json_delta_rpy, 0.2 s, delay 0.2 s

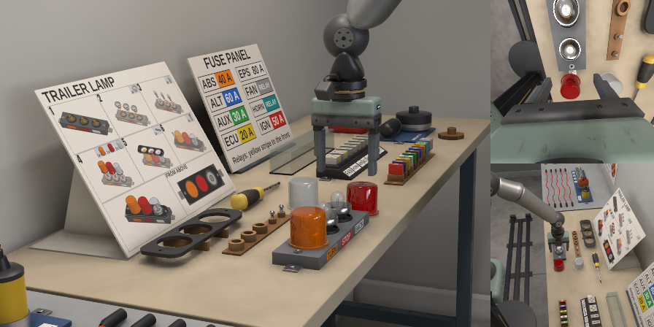R 137 -424 100, 0 0 -100, 1 -100 0, 82. Camera 1404 18 425, -87 -44 -23, -44 90 -4

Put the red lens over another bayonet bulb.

{"arm": {"position": {"x": -19.3, "y": -0.1, "z": -4.9}}}
